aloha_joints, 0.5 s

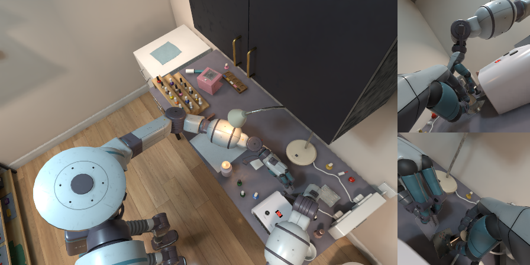R joints 86 34 -54 82 52 -63 15, 901 -155 54, -1 0 -100, 92 39 -1, 23, tips 22 36 153, 34 79 154, 9 79 155. L joints 89 33 -74 80 -46 24 107, 849 -52 64, 25 -57 -78, -31 72 -62, 0, tips 23 -53 150, 33 -69 154, 8 -68 153. Torso joints 392. Base. Camera 473 -366 1339, 5 53 -85, 93 -33 -16
[1.555, 0.584, -1.294, 1.390, -0.800, 0.411, 1.860, 0.00, 0.023, -0.053, 0.150, 0.033, -0.069, 0.154, 0.008, -0.068, 0.153, 1.501, 0.594, -0.948, 1.423, 0.899, -1.103, 0.259, 0.19, 0.022, 0.036, 0.153, 0.034, 0.079, 0.154, 0.009, 0.079, 0.155, 0.392, 0.000, 0.000, 0.000]

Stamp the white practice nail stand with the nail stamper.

[1.600, 0.632, -1.316, 1.453, -0.819, 0.403, 1.931, 0.00, 0.025, -0.073, 0.141, 0.030, -0.056, 0.149, 0.007, -0.057, 0.147, 1.500, 0.593, -0.949, 1.420, 0.900, -1.102, 0.257, 0.07, 0.024, 0.047, 0.150, 0.033, 0.074, 0.153, 0.009, 0.074, 0.153, 0.392, 0.000, 0.000, 0.000]
